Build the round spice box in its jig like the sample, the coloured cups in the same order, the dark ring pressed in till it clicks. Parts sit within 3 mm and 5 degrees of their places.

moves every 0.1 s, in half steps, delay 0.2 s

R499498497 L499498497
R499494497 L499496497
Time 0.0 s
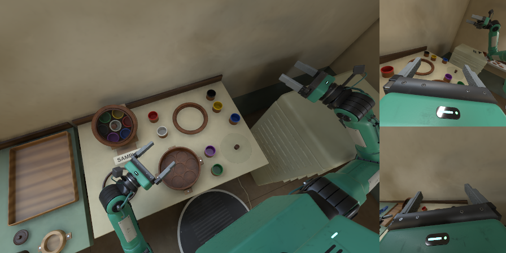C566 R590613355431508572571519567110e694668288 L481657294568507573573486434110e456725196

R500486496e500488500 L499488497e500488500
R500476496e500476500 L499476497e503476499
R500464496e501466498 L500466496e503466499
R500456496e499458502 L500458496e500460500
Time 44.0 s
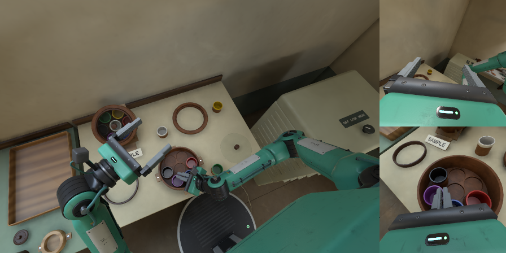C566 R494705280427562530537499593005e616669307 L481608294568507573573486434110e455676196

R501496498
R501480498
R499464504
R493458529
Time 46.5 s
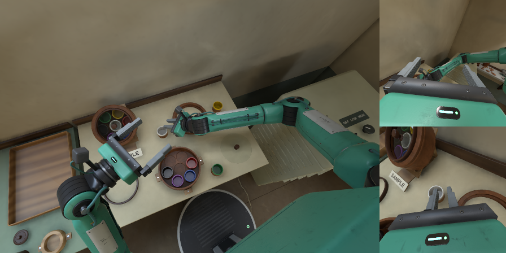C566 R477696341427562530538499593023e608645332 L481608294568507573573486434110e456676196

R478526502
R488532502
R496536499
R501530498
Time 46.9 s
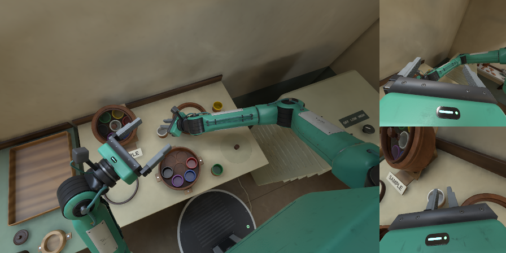C566 R471701342427562530538500593023e602647330 L480608294568507573573486434110e455676196

R503520499
hold
R501502498
R501498498499502502477
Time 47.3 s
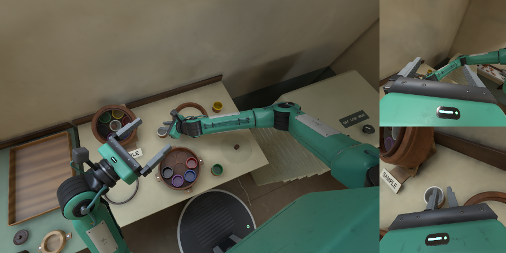C566 R471707342427562530538500593023e602649328 L481608294568507573573486434110e455676196

hold
R501498496500500500500
R501498498
hold
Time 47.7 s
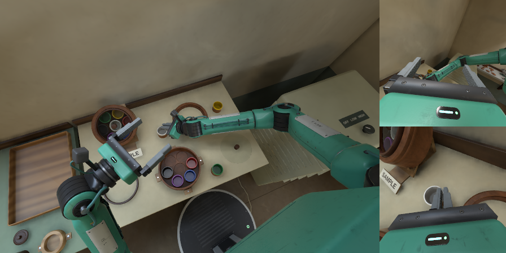C566 R471707342427561530539500592005e602650328 L481608294568507573573486434110e456676196

hold
hold
R503478497
R505458493e507488509
R514442475e517488511
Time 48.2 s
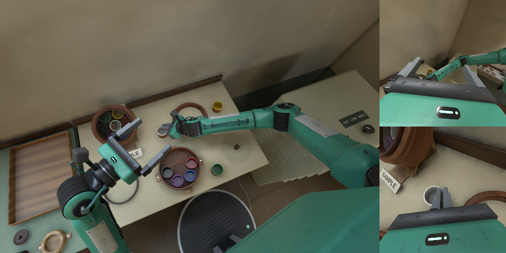C566 R471706342427561530538500592004e602649329 L481608294568507573573486434110e456676196

R525432454e526490510
R537436433e533496504
R543446418e534504496
R547460409500498500500e533514487
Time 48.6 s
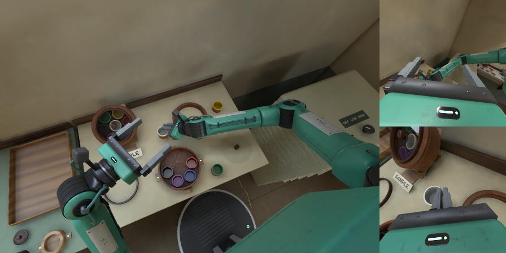C566 R476692333427561530539500592004e608647330 L481608294568507573573486434110e455676196

R550470406
R551480404
R548490405
R544502416
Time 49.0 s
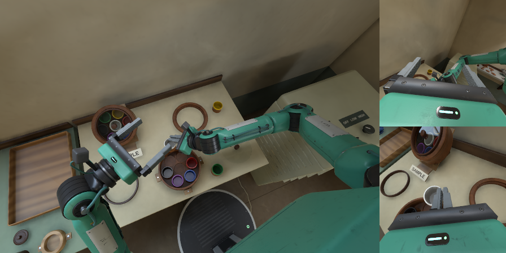C566 R487685313427561530538500593004e615651327 L481608294568507573573486434110e455676196

R536508430501500498500
R527512448
R516510465
R508506484
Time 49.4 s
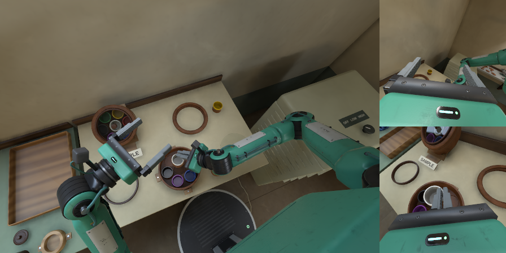C566 R495687297427562530538500592004e619657321 L481608294568507573573486434110e455676196

hold
hold
hold
hold
hold
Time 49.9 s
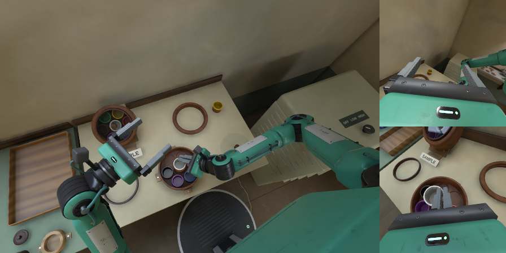C566 R496687295427562530538500592004e619658320 L481608294568507573573486434110e455676196

hold
R500516496
R500536494502500501500
R500550494
R501556496504500500500
R503552499
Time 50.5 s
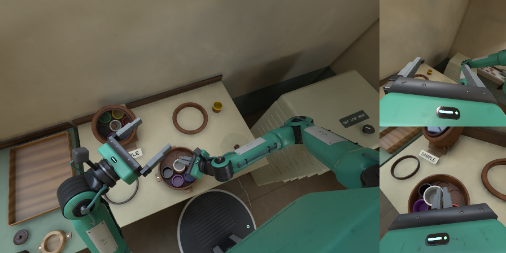C566 R496694295427561531538499592004e620660317 L481608294568507573573486434110e455676196

R503542499
R503528499
R501518498
R501508498
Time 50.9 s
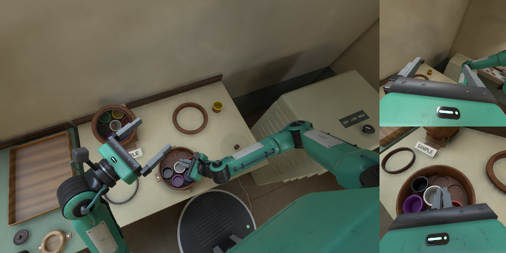C566 R496704295427561532538498592004e620662314 L481608294568507573573486434110e455676196

hold
hold
R501498498500500500500
hold
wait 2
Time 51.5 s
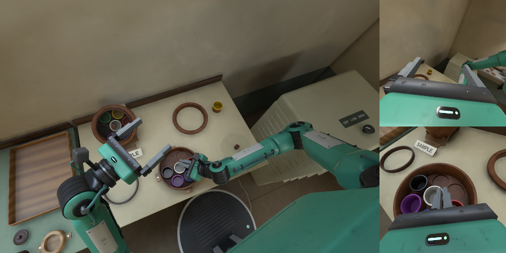C566 R496705295427561532538497592004e620663314 L481608294568507573573486434110e455676196

R501498498500500500510
R500498500500500500509
hold
R503498499
R503494499
